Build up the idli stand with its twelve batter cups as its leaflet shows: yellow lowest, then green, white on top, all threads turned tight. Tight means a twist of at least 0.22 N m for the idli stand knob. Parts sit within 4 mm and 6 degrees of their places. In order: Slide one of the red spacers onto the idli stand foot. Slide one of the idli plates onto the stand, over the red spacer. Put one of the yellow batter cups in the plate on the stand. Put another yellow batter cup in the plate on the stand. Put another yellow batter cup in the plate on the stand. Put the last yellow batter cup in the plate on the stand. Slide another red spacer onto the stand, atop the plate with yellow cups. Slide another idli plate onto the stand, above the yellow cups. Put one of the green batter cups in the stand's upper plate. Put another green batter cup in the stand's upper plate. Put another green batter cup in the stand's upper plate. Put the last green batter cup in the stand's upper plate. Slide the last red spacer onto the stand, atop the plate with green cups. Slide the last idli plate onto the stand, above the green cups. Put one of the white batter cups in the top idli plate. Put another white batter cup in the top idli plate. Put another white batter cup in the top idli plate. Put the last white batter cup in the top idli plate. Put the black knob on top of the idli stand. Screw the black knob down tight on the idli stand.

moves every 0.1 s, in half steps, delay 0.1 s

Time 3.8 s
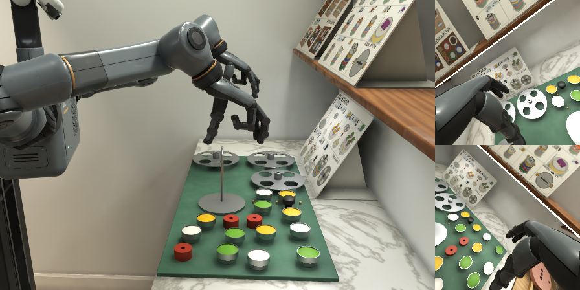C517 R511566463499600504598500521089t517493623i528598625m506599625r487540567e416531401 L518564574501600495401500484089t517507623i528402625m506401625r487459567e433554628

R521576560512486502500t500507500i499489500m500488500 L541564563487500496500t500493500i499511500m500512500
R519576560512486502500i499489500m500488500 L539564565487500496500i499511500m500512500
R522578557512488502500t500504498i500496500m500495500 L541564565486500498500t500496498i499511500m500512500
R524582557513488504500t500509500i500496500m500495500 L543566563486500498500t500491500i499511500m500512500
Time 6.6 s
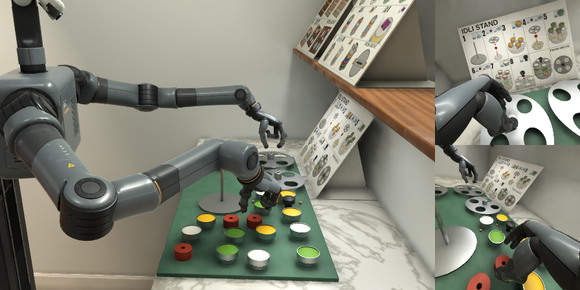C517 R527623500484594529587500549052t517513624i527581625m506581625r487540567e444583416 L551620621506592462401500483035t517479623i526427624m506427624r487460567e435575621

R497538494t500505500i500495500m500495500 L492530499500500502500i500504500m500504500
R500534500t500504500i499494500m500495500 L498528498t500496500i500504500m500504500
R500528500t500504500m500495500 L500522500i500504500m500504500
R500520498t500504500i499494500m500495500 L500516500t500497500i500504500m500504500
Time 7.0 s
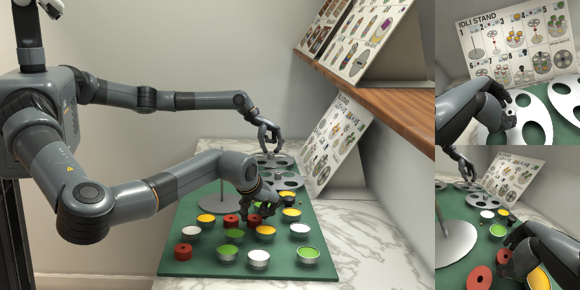C517 R526630499484594529587500549040t517518624i526574625m506574625r487540567e443585416 L550626621506593463401499483025t517473623i525432624m506432624r487460567e434578622

Rt500500499i500499500m500499500 Lt500501500i500504500m500504500
R498504500t500508498i500496499m500497499r500500499 Li500504500m500504500
Rt501516497i499492498m500494498r500500497 Li500504500m500505500
Rt501522495i499489497m500491497 Lt500499500i500499500m500501500
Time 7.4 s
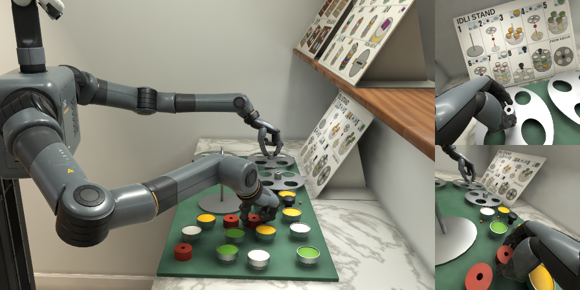C517 R526633499484594529587500549035t517520623i526571625m506571625r487540566e443586416 L550628621506593463401499483020t517473624i525437625m506437625r487460567e435578621

R500500500r500500497 Lt501491498i500502499m500502498r500500499
R500498500t502521495i499488497m500491497r500500497 L500498500t501483496i500506498m500506497r500500497
R500484500r500500497 L500486500t502479493i499509497m500509496
R498464502500502500500r500500497 L497468496t501481494r500500497
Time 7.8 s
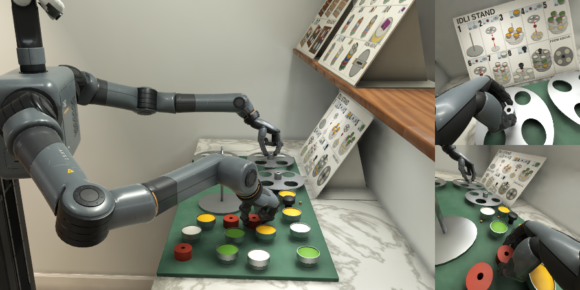C517 R526633499484594529587500549033t516522623i526571625m506571624r487540562e443586416 L550628621506593463401499483016t517471623i525438624m506438624r487460565e435578621

R491436511500508500500 L489448481t502482494i499510497m500511496r500500497
R483416523500512500500r500501497e507472491 L477436465500496500500r500500497
R473412536500514500500 L464440444r500500497e457490542
R466414545500516500500 L456452429500496500500r500500497
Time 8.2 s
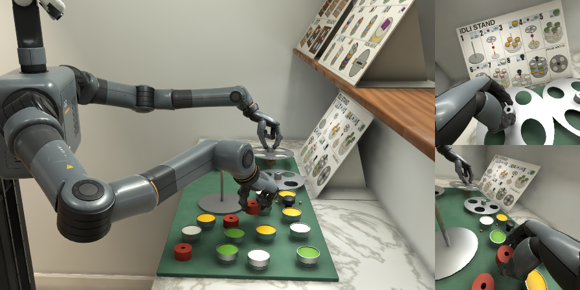C517 R525623501485594530589500545033t516522623i526571625m506570624r487540560e444582415 L549620618506593463401499483015t517469623i525438624m506438624r487460562e431577626

R465416551500516500500t503521495r500501499 L453462422
R465416551500516500500 L454468420500498500500r500499498
R465416549500516500500 L454470420500496500500
R465418549500516500500 L452472420498496502500
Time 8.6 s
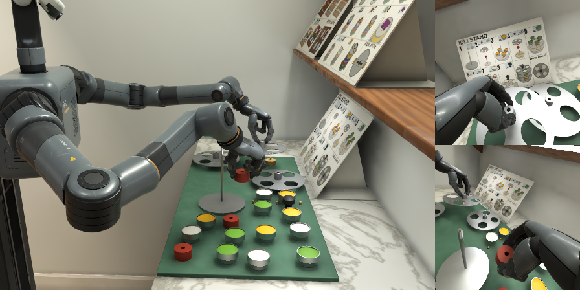C517 R517602513489594532594500533033t516522623i526571625m506570624r487542557e448579417 L538609601508593464402500479015t517470623i525439624m506438625r487459558e422576633

R461420554500516500500 L452472418498498502500r500499499
R461428556500516500500 L452472420500498500500
R461460554500514500500 L454472420500496500500
R466492547500510500500 L457474425
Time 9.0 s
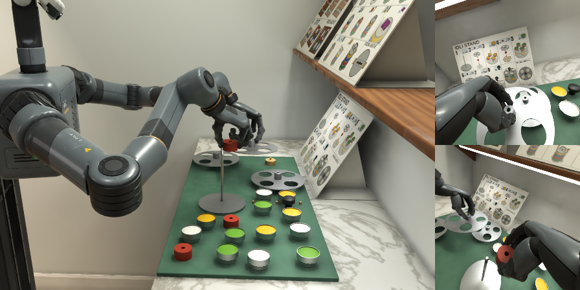C517 R509585525494594533598500520033t516522623i526571625m506570624r487542557e456575425 L528602583509593464403500476015t517469623i525439624m506438625r487458557e420577634

R480508529 L465480438
R491512511 L476486457500498500500
R498510502 L487492478
L495496493
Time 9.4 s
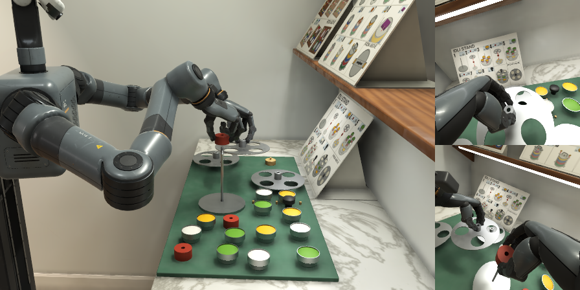C517 R505585532495594533599500516033t517522623i526571625m506570624r487542557e460576430 L521598570510593464403500474015t517470623i525439624m506438625r487458557e421578633

hold
hold
R500502498498500502500
R500506498
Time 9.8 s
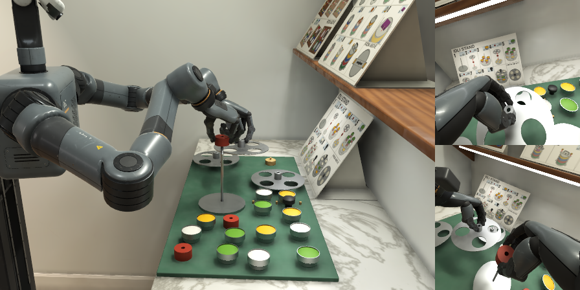C517 R505586532495594533599500516033t517522623i526571625m506570624r487542557e459576430 L520598569510593464403500474015t517470623i525439624m506438625r487458557e421578633

R500510500
R500516500498500500500 L500498500
R500520500
R498520500
